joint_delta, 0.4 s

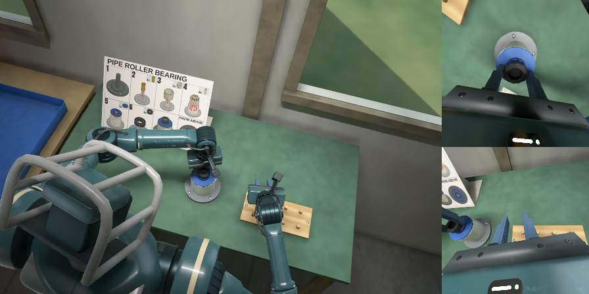R joints -8 49 6 128 -139 59 16, 468 -323 166, 78 16 -60, 19 -98 -1, 28. L joints 80 -10 -90 59 -100 87 -85, 477 -115 121, 2 0 -100, -44 90 0, 47. Torso joints 474. Base. Camera -162 -266 1262, 55 9 -83, 26 -96 7

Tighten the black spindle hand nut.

L508496488493513496249491 B500500500
